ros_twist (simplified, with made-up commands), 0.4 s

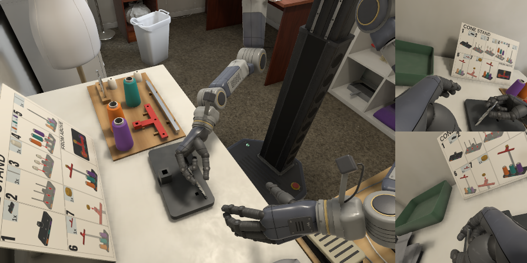R 594 154 96, 25 89 -37, 93 -33 -15, 8, tips 15 30 125, 15 63 125, 7 43 73, -10 41 65, -21 39 59. L 573 298 170, -9 -82 -57, -99 11 0, 96, tips 15 12 123, 21 -106 124, 4 -106 125, -13 -107 122, -28 -104 102. Base. Camera 843 442 663, -44 -53 -72, -79 61 3

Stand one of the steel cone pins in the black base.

right_twist: {linear: {x: 0.012, y: -0.049, z: 0.019}, angular: {x: 0.00, y: 0.00, z: 0.00}}
right_gripper: {position: 0.008}
right_thumb: {thumb_x: 0.000, thumb_y: 0.000, thumb_z: 0.000}
right_index: {index_x: 0.000, index_y: 0.000, index_z: 0.000}
right_middle: {middle_x: 0.000, middle_y: 0.000, middle_z: 0.000}
right_ring: {ring_x: 0.000, ring_y: -0.002, ring_z: 0.002}
right_little: {little_x: 0.000, little_y: 0.000, little_z: 0.000}
left_twist: {linear: {x: 0.000, y: 0.000, z: 0.000}, angular: {x: 0.00, y: 0.00, z: 0.00}}
left_gripper: {position: 0.096}
left_thumb: {thumb_x: 0.000, thumb_y: 0.000, thumb_z: 0.000}
left_index: {index_x: 0.000, index_y: 0.000, index_z: 0.000}
left_middle: {middle_x: 0.000, middle_y: 0.000, middle_z: 0.000}
left_ring: {ring_x: 0.000, ring_y: 0.000, ring_z: 0.000}
left_little: {little_x: 0.000, little_y: 0.000, little_z: 0.000}
cmd_vel: {linear: {x: 0.000, y: 0.000}, angular: {z: 0.000}}
